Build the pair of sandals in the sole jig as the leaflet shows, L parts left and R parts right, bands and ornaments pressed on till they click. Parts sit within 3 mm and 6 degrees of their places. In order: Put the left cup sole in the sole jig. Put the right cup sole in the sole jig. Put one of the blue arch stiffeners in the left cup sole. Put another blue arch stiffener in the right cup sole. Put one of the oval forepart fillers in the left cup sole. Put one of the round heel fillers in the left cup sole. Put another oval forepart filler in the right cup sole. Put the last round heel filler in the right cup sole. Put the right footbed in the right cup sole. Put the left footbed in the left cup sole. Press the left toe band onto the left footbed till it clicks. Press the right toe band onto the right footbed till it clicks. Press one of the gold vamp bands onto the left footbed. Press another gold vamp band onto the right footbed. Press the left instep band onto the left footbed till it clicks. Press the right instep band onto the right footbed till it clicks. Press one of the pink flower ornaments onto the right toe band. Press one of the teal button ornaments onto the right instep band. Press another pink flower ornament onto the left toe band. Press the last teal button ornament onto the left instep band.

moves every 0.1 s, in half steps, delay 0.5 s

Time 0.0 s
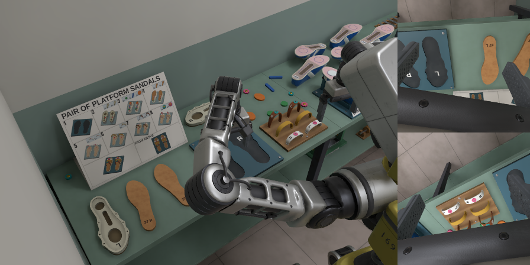C544 R602692462500600500405500469110e673648474 L514693429500600500405500470110e501645358

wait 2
L495500497
L485500494502498501500e500504491
L475502491e503502486
L468504487503496504500e504504481
L461504483502496505500e504508477
L455506477502494505500e504510472
L449508472503494504500e504514468
L447512468503496504500e503518465
L444518464501496503500e503522465
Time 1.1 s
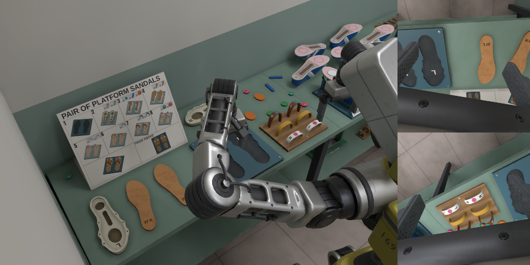C544 R602692462500600500405500469110e673648474 L509693427499600501405499468110e502646355

L444522462501496503500
L446524461501496503500
L450530458e501532469
L455534458498498499500e500536472
L459538463e499536477
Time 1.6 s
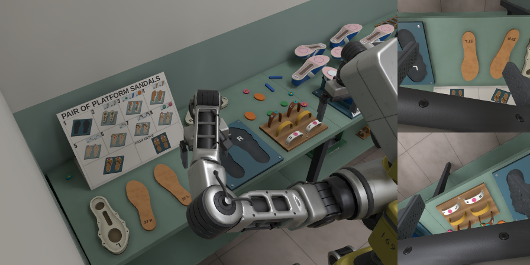C544 R602692462500600500405500469110e673648474 L496696419496600503407497464110e502651346

L462542465498502499500e500534479
L470542467497504498500e499536481
L474542472497504496500e497538485
L479540477497506496500e497534489
L484538480497506498500e498530492
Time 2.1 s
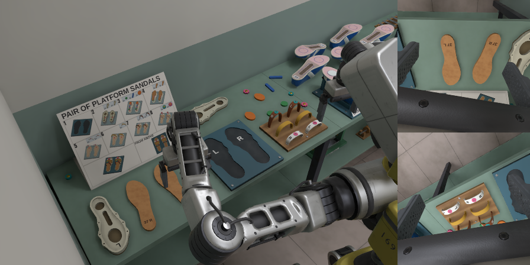C544 R602692462500600500405500469110e673648474 L482705409496600503408497462110e503659338

L488534484497506498500e498524495
L491528488e498522495
L493522492498504499500e499514497
L496514495498504499500e499512497
L497510496
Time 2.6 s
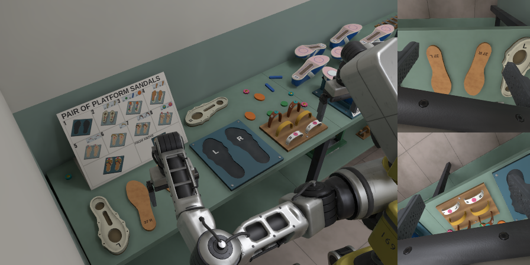C544 R602692462500600500405500469110e673648474 L476716402499600501406499466110e502669334

hold
hold
hold
B502500502
B511500510
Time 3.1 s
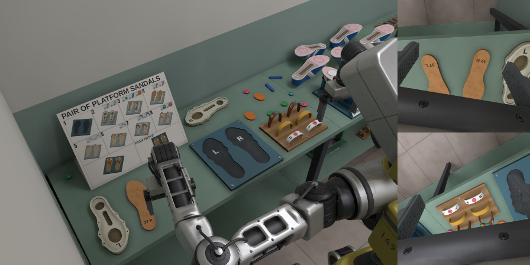C544 R602692462500600500405500469110e673648474 L474721400500600500405500469110e502673333

B526500522
B540501535
L498502503 B551502544
L498502499 B557503550
R497500501 B559503552
B557503550
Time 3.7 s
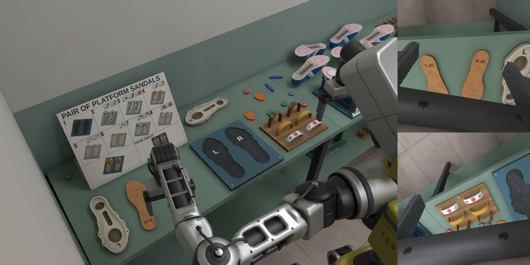C544 R600692464500600500405500468110e668648480 L473721399500600500405500467110e502673334

B550502544
R501500498 B539501535
B526501523
B511500510
R504498497 L502498501
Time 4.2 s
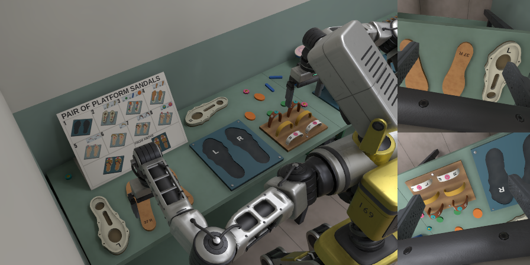C544 R574692486500600500412500452110e638648514 L460721400500600500413500451110e501672341

hold
hold
hold
hold
R500500500
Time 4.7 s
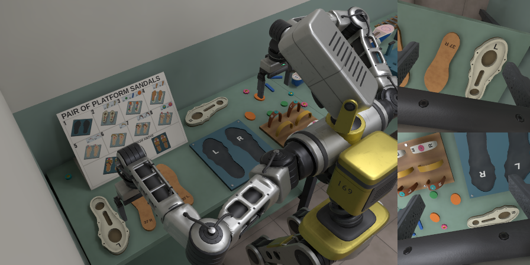C544 R558692496500600500417500444110e623648527 L453722399500600500417500443110e499673344

hold
hold
hold
L487510507500500500482
L470522513500502500500
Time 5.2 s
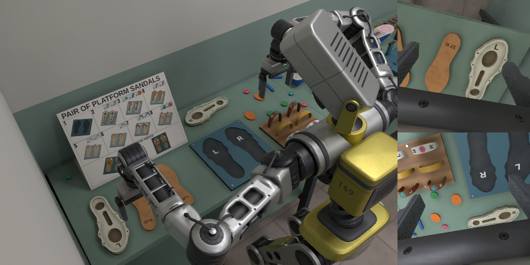C544 R559692496500600500417500444110e624648526 L454721399500600500417500444110e500673344

L452536521500504500500
L437546527500504500500
L425556531500504500500
L417564534500506500500
L413566536499506502500
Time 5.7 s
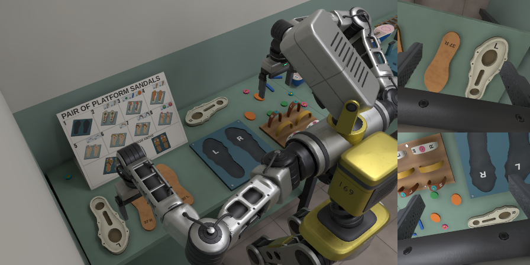C544 R559692496500600500417500444110e624648526 L451723401500600500417500444092e497673346

L415564537501506503500
L424560533
L437556527499504502500
L456546517
L474534510
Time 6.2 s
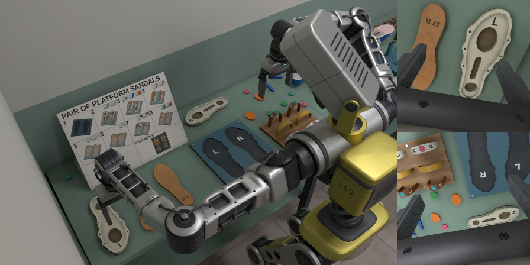C544 R559692496500600500417500444110e624648526 L431739409501600500415501448092e484682361

L489518503
L497506501
hold
hold
L499512502
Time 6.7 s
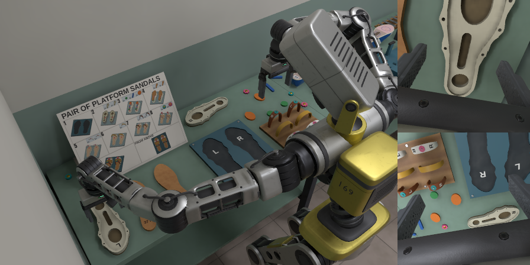C544 R559692496500600500417500444110e624648526 L417752415500600500413500450092e477691377

L500528504
L500538504
L499540502
L500534500
L500526500
L500514500
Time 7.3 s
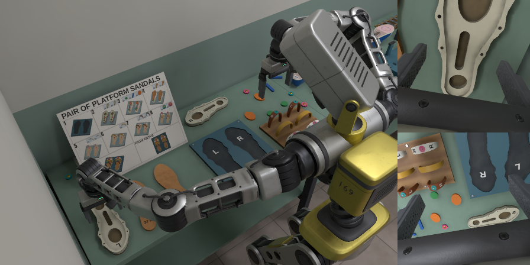C544 R559692496500600500417500444110e624648526 L416755416500600500413500450092e477692378

hold
hold
hold
L500500500500502500475
hold
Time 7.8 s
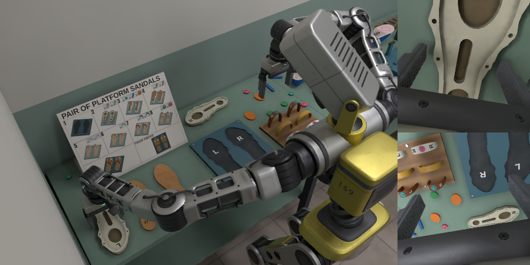C544 R559692496500600500417500444110e624648526 L416763416500600500413500450092e477694379

hold
hold
L500490500
L500474500500498500493
L510466506500508500504
L530474519500530500500
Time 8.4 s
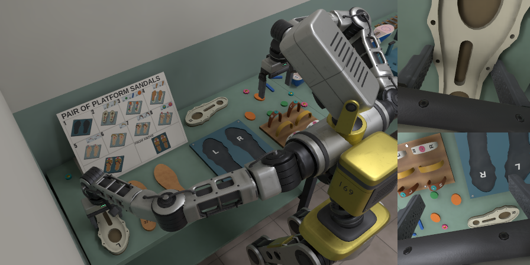C544 R559692496500600500417500444110e624648526 L416764416500600500413500451073e477694379

L547486531500548500500
L557494537500558500500
L563496540500562500500
L564496541501562498500
L564496541501564498500
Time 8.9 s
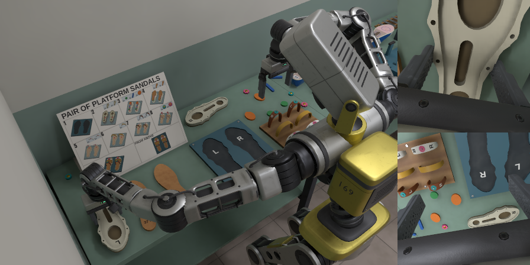C544 R559692496500600500417500444110e624648526 L419758418500600500409500460073e477692376

L563496540500564500500
L563496540500562500500
L563496540498562499500
L564496541498564499500e496496507
L563496542500564500500
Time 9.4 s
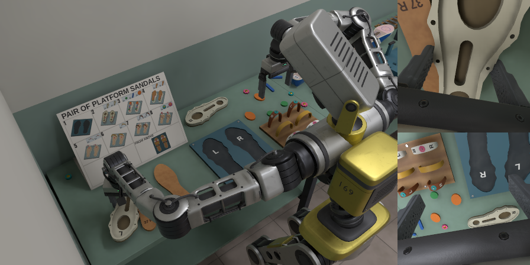C544 R559692496500600500417500444110e624648526 L436757428500600500401500516073e479690371

L562496541501562498500
L563498540501562498500
L563498540500562500500
L563496540500562500500
L564496541500562500500
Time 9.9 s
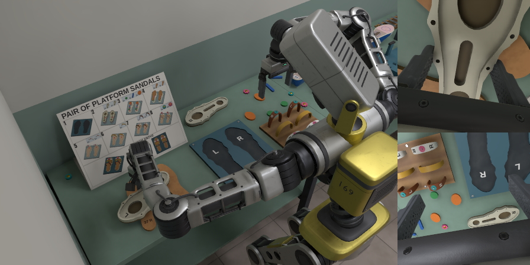C544 R559692496500600500417500444110e624648526 L453756439499600500428499569073e478690372

L564496541500564500500
L563496540500564500500
L563496540500562500500
L563496540500562500500
L563496542500562500500
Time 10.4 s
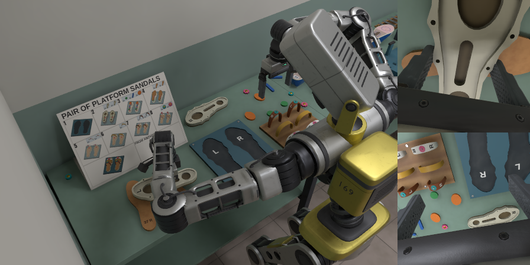C544 R559692496500600500417500444110e624648527 L470756450500600500478500598073e477693378

L564496541500564500500e494510552
L563496540500564500500
L561496539501560498500
L557498537501556498500
L547498531502546501500
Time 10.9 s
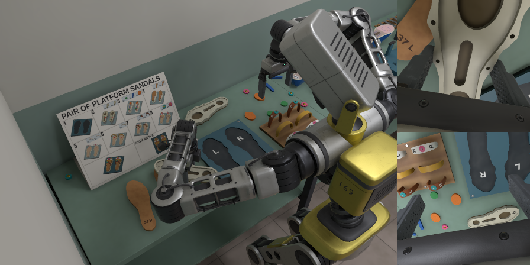C544 R559692496500600500417500444110e624648526 L487755461500600500537500593073e475698389

L534498521502534501500
L521498512500520500500
hold
hold
hold
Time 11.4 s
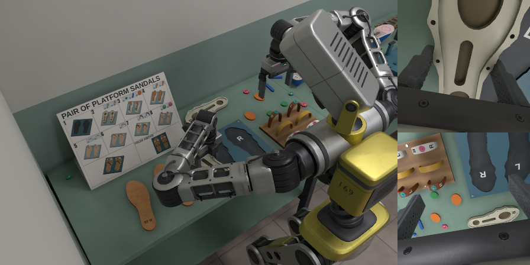C544 R559692496500600500417500444110e624648526 L503754470500600500580500561073e475701404

L518498513500500500500
L537500528500502500500
L550508537
L550518537500502500500
L535524524
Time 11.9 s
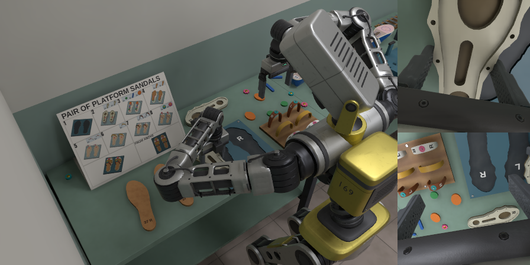C544 R559692496500600500417500444110e624648526 L505754472500600500585500553073e475701406

L513524510
L502522501
L500518500
L500510500
L500504500
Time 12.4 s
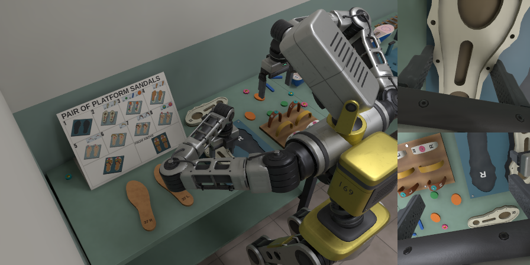C544 R559692496500600500417500444110e624648526 L516758480500600500586500552073e479705418

hold
hold
L500500500500500500517
hold
hold
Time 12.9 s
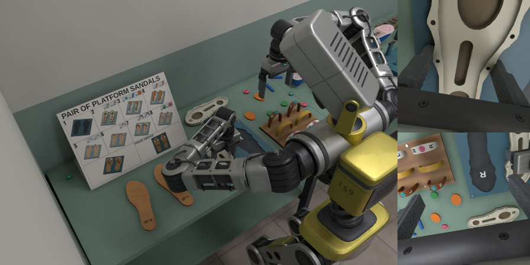C544 R559692496500600500417500444110e624648526 L517762480500600500586500552073e479707418

hold
L500496500
L500482500
L500464500
L500448500
L500442500
L500450500
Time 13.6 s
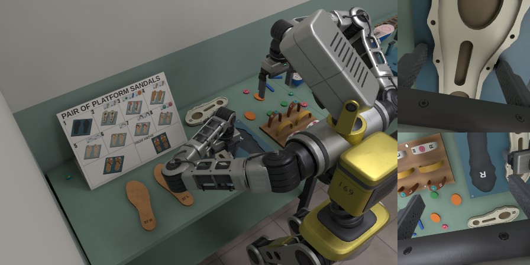C544 R559692496500600500417500444110e624648526 L517762480500600500586500552090e479707418

L500464500
L500480500
hold
hold
hold
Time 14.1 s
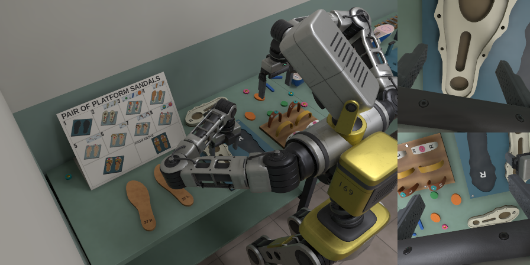C544 R559692496500600500417500444110e624648526 L517750480500600500586500552090e478702419

B500500503
B501500513
B502500528
R498500499 L498502499 B502500543
B503500554
L499500497 B504500563
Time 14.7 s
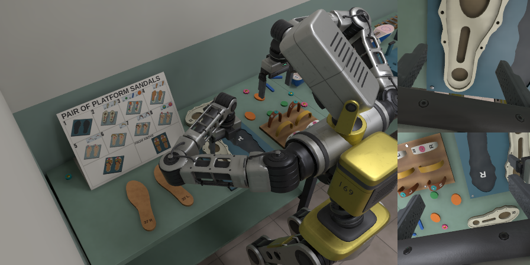C544 R559692496500600500417500444110e623648527 L517746480500600500586500552090e478701419

R498500499 B504500570
B504501573
B504501572
B504500569
L500500500 B503500562
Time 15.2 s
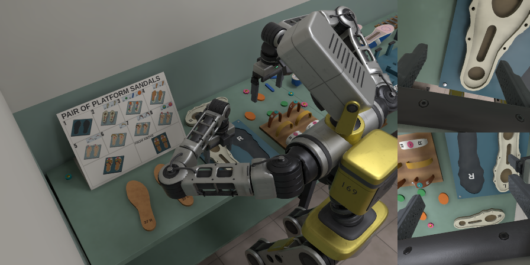C544 R548692490500600500426500433110e605648530 L508747468500600500577500563090e479701400

B503500553
B502500541
B502500527
R501500503 L501500503 B501500512
R501500503
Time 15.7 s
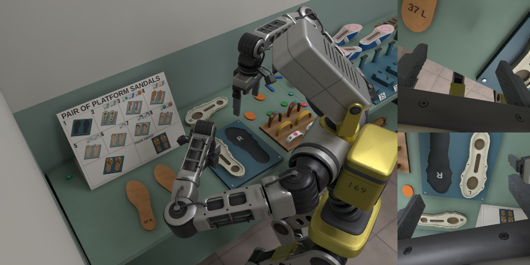C544 R530692475500600500447500415110e575648529 L498747444500600500558500582090e487701371

hold
hold
R500500500
hold
hold
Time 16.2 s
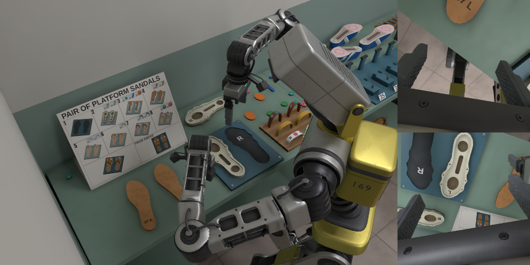C544 R524692468500600500456500410110e565648527 L495747433500600500548500587090e491701362

R496510516500510500482 L490496490
R492524535500522500500 L477494476
R487540557500536500500 L466490463
R482552573500546500500 L462488458
R479560587500554500500 L466488463
R477564595500560500500 L476492473
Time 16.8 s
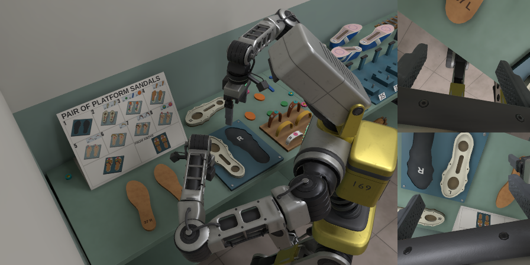C544 R524693470500600500454500411105e566648528 L494746433500600500549500587090e491701361

R476566596500562500500e533530535 L487496486
R476568596500562500500
R476568596502560501500
R476566596502560501500
R477566595500560500500
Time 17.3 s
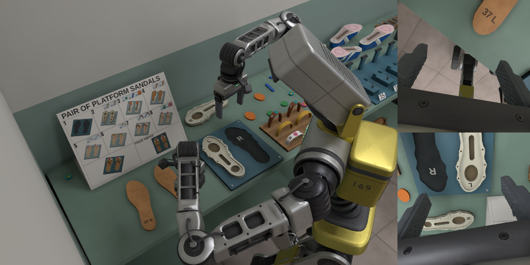C544 R519707490500600500420500440092e573657538 L486744423500600500549500587090e494698352

R477566595500560500500
R476566596502562501500
R476566596502562501500
R476566596502560501500
R477566595500560500500e484528496
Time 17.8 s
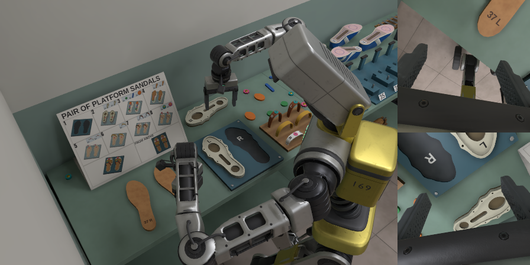C544 R513725516500600499400500493092e579666545 L485743423500600500549500587090e494698351

R478562588500556500500
R479554578502550501500
R484540557502538501500
R488526537502524501500
R492512518501512503500
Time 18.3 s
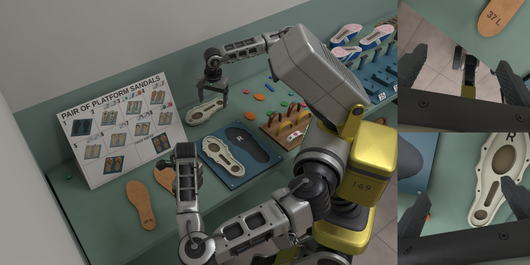C544 R507743542501600499413501549092e577675546 L485744423500600500549500587090e494698351

hold
hold
hold
hold
R498514499
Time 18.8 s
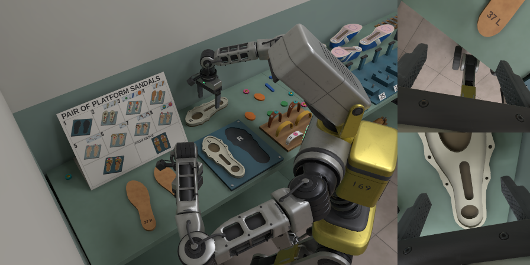C544 R504753556500600500432500573092e572681543 L485744423500600500549500587090e494698352

R498528499
R498538499
R500540500500498500500
R500536500
R500526500
R500512500
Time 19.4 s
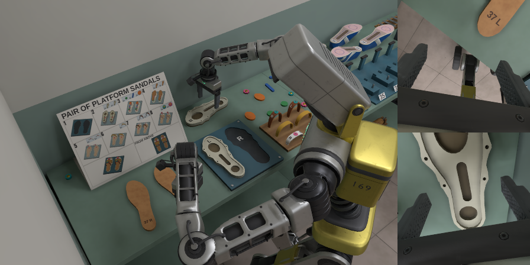C544 R503755556500600500432500573092e572682543 L485743423500600500549500587090e494698352

R500504500
hold
hold
R500500500500500500475
hold
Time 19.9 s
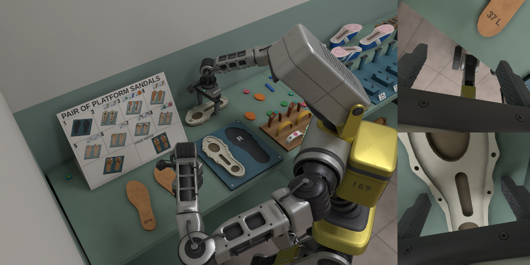C544 R503764556500600500431500573092e571686542 L485744423500600500549500587090e494698352

hold
hold
R500496500
R500482500500500500493
R500466496500504500504
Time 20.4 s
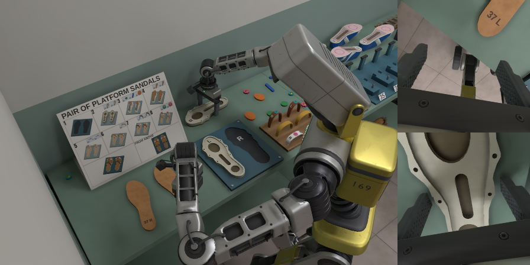C544 R503764556500600500431500573073e571687542 L485744423500600500549500587090e494698352

R510458474500518500500 L500500500
R522458448500536500500
R533468429498552499500
R539480419498562499500 L500500500
R542490413500566500500e530474512
R541492411500566500500e521474507
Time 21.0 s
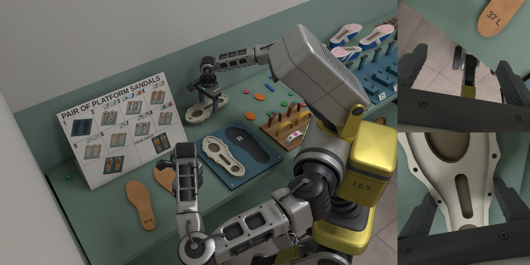C544 R504758554500600500436500577074e573683544 L485744423500600500549500587090e494698352

R540494412498564499500
R540496412498566499500
R540496412498566499500
R540494412498566499500
R540494412500566500500
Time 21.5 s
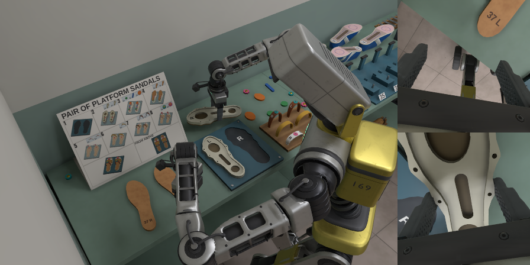C544 R514753532499600501485499599074e581675547 L485744423500600500549500587090e494698352

R537494413500564500500e481486489
R536498419500562500500e476486486
R534504427498556499500
R526512446500542500500
R516516463500528500500
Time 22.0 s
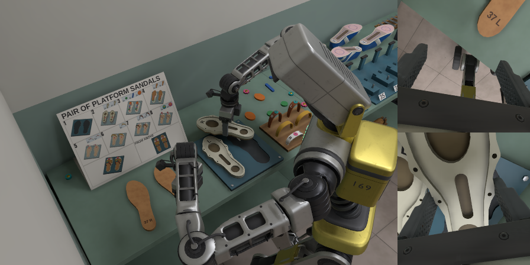C544 R525752508500600500544500590074e581673547 L485744423500600500549500587090e494698352

R508512482
hold
hold
hold
hold
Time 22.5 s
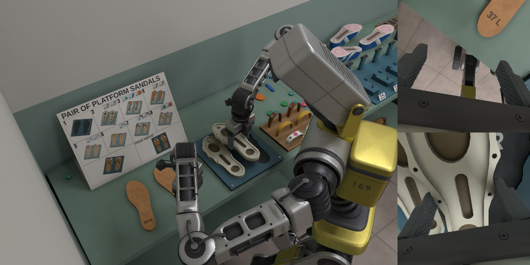C544 R532754491500600501578500562074e574672543 L485744423500600500549500587090e494698352

R517500514
R537502528
R551510536
R551518536
R535524524
R513524510
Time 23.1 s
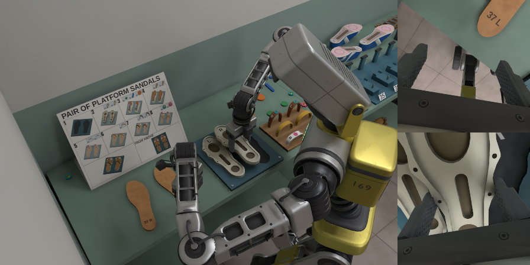C544 R534754492500600500579500562074e575672544 L485744423500600500549500587090e494698352

R501524503e494506499
R500520500e492504498
R500510500e497500501
hold
hold
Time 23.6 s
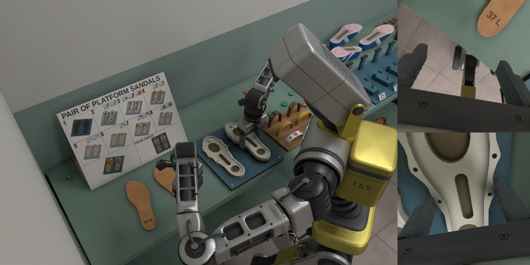C544 R544759499500600500579500562074e586675549 L485744423500600500549500587090e494698352

hold
R500502500500500500517
hold
hold
hold
R500496500
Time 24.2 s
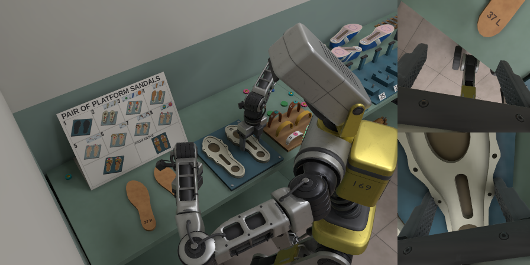C544 R544762499500600500579500562074e585676549 L485744423500600500549500587090e494698352

R500482500
R498466503500498500500
R499460522500482500500
R497464546500466500500
R493476565500452500500
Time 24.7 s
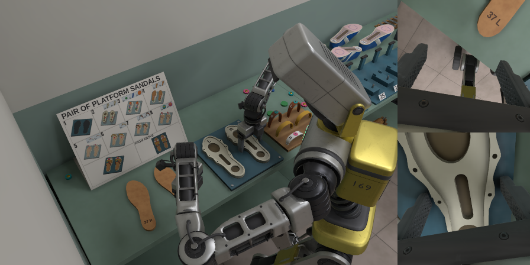C544 R544762499500600500579500562091e585676549 L485744423500600500549500587090e494698352

R493490574500442500500
R494498579500438500500
R496502580500438500500
R500502578500438500500e541502505
R505504576501438498500e535502503
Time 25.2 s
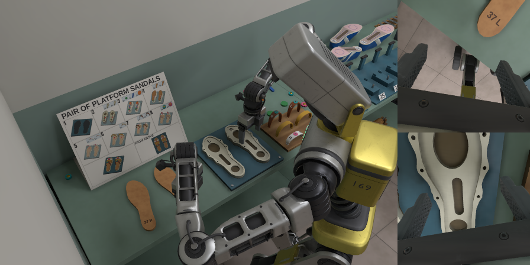C544 R543753507500600500563500578091e594672551 L485744423500600500549500587090e494698352

R506502575502438501500e535516503
R509502574502438501500e539520504
R514504572500438500500
R517502572500436500500
R520502571500436500500
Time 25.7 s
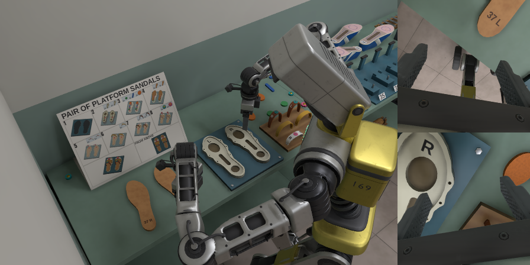C544 R543753529500600500511500599091e606674553 L485744423500600500549500587090e494698352

R523502570502438501500
R526502568502438501500
R531502568500438500500
R534504567501438498500
R535504565501438498500
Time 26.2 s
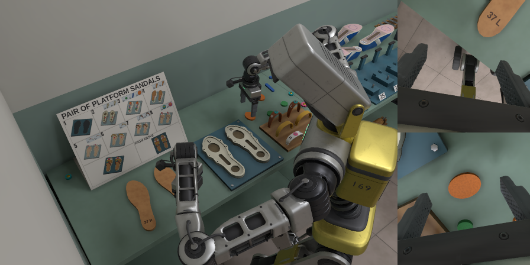C544 R547754548500600499455501589091e616678553 L485744423500600500549500587090e494698352

R536502563500438500500
R540502564500438500500
R543502563502438501500
R544502561502438501500
R545502562500438500500
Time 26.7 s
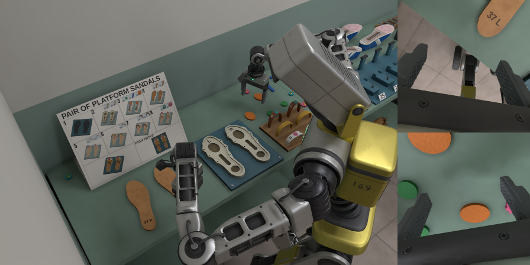C544 R555755566500600500414500551091e623680552 L485744423500600500549500587090e494698352

R546504560500438500500
R547504556500442500500
R544502548501448498500
R532500536501460498500
R523500524502474501500
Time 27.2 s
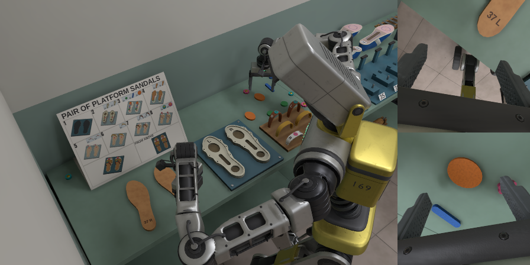C544 R567755583500600500400500496091e629682551 L485744423500600500549500587090e494698352

R511500513502486501500
hold
hold
hold
R500520500500500500460e494496503
